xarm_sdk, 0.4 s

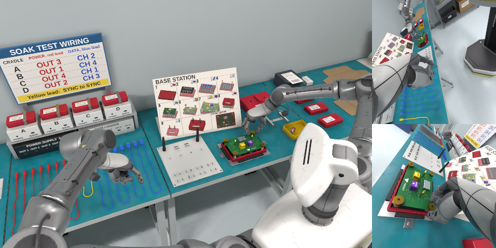R 614 -377 53, 0 0 -100, 53 85 0, 26, tips 15 30 134, 26 72 135, 7 72 135, -11 43 71. L 512 321 231, 0 14 -99, -6 99 14, 0, tips 27 -85 102, 31 -119 131, 6 -44 70, -11 -41 63. Base. Camera -113 455 998, 65 -40 -65, -54 -84 -1
right.set_servo_cartesian([613.7, -377.0, 53.1, -180.0, 0.2, 147.7])
right.set_gripper_position(210)
right.move_thumb(15.1, 29.7, 134.0)
right.move_index(26.1, 71.5, 135.3)
right.move_middle(7.1, 71.6, 135.1)
right.move_ring(-10.6, 43.4, 70.9)
left.set_servo_cartesian([512.0, 320.9, 231.0, 171.7, 0.6, -176.3])
left.set_gripper_position(0)
left.move_thumb(27.2, -85.3, 102.3)
left.move_index(31.2, -118.8, 130.9)
left.move_middle(5.6, -43.6, 70.3)
left.move_ring(-10.6, -41.1, 63.3)
base.move(0.0, 0.0, 0.0)

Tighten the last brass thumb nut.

right.set_servo_cartesian([613.0, -375.9, 53.3, -180.1, -0.3, 184.0])
right.set_gripper_position(206)
right.move_thumb(15.3, 29.8, 134.0)
right.move_index(26.2, 70.7, 135.4)
right.move_ring(-10.6, 43.4, 71.0)
left.set_servo_cartesian([512.5, 321.1, 230.7, 171.7, 0.6, -176.3])
left.move_thumb(27.3, -85.5, 102.6)
left.move_index(31.2, -119.0, 130.9)
left.move_middle(6.3, -43.3, 69.6)
left.move_ring(-10.5, -40.2, 64.1)
